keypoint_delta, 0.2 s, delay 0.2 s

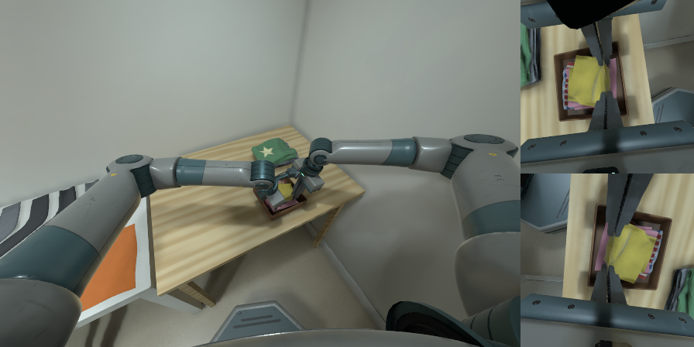R 148 608 442, -17 98 7, -43 -13 89, 3. L 68 601 403, 24 93 27, 46 13 -88, 2. Base. Camera 664, 0 73 68, 100 0 0

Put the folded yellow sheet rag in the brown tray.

R499500500506502491496499510 L500500500505502489494499510 B500500500
